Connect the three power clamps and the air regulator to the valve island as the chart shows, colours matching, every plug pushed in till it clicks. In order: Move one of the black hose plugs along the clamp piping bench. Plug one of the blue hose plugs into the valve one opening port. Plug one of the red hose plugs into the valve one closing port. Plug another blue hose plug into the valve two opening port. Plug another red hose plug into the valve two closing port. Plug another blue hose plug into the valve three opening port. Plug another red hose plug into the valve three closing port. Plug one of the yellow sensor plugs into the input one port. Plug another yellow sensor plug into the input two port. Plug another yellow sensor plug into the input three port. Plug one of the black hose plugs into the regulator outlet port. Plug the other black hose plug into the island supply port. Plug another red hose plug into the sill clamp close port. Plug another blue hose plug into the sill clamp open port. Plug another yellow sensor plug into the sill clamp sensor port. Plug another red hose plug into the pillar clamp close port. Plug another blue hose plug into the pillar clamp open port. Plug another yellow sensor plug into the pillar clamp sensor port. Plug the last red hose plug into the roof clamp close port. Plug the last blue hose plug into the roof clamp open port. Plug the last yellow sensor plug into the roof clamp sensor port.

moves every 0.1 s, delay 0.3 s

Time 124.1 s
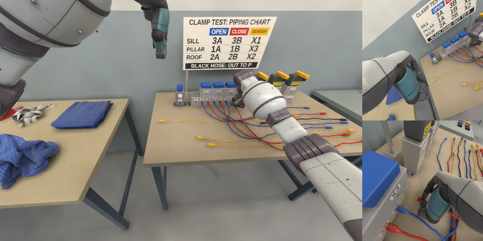C540 R594627437471593523596529506001t525542633i528570636m509556580e606591311 L484526357500600501507501400013t524466633i526419635m508445593e389532314 E496540

R499499509501500500500t501505497i501494497
R500499508t501503498i501497498
R500501506t500503499
Ri500496498m500500501
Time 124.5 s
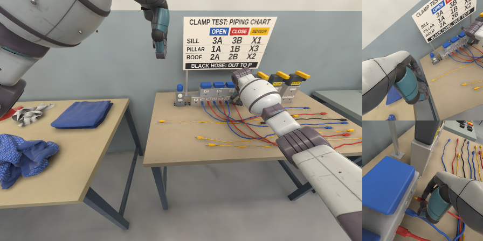C540 R594626443470593522596529506000t525542633i527570636m509556580e601587316 L484526357500600500507500400013t524466633i526419635m508445593e389531313 E496540

Rt501504499
Rt501505498i501495497m501500500
R500500501t501506498i501494497m500500499
Rt501506497i501493496
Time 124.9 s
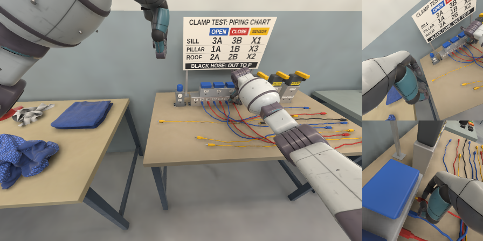C540 R594627445470593523596529506001t525542633i527570636m509556580e599586318 L484526357500600501507501400013t524466633i526419635m508445593e389532314 E496540

Rt502509496i502491495
R499500504t503515493i503485492m500500501
R499500506t503518491i504482489
R499499507t503519490i504481488m501500500
